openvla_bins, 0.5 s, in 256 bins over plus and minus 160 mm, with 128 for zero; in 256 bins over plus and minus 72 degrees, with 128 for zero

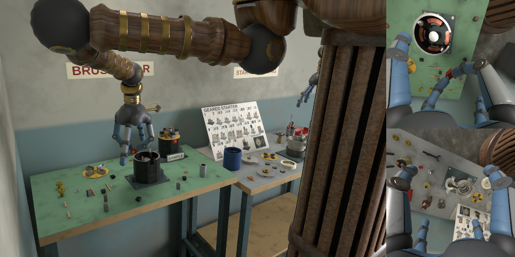R 692 -135 1500, -3 95 31, -99 2 -16, 195, tips 0 -110 179, 109 0 179, 0 109 179, -109 0 179. L -223 78 1019, -3 95 31, 100 5 -7, 15, tips 0 17 164, 121 0 175, 0 -18 164, -131 0 170. Base. Camera 1373, 3 -95 -31

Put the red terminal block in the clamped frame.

128 128 128 128 128 128 255 128 128 128 128 128 128 128 128 128 128 128 128 168 138 170 130 71 109 0 128 128 128 128 128 128 128 128 128 128 128 128 128 128 128
